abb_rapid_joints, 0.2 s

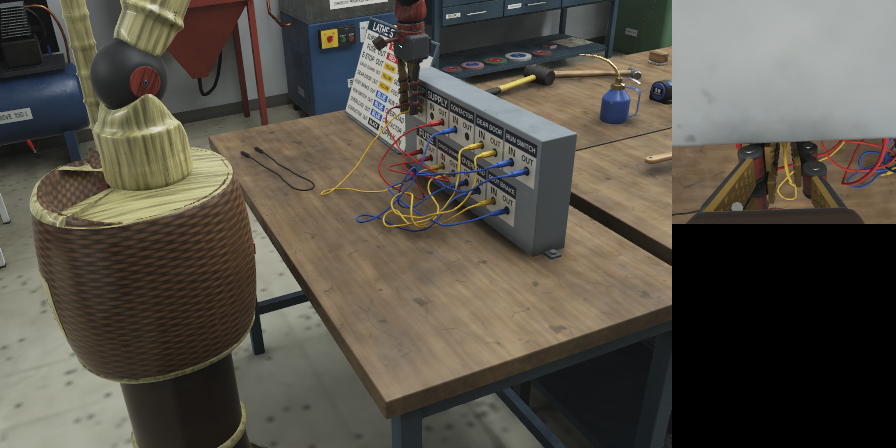R joints -18 34 24 70 0 52 19, 693 218 188, 0 0 -100, -1 -100 0, 10. Torso joints 353. Base. Camera -38 -1174 716, 30 83 -47, 92 -38 -7
MoveAbsJ [-18.1,34.3,23.8,69.9,0.1,51.6,18.6], vmax, fine, tool0;
g_MoveTo 10.3;
Set_torso [353.1];
Set_base [0.0,0.0,0.0];

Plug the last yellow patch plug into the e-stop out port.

MoveAbsJ [-18.1,34.3,23.9,69.9,0.1,51.5,18.6], vmax, fine, tool0;
g_MoveTo 25.4;
Set_base [-0.2,0.0,0.0];
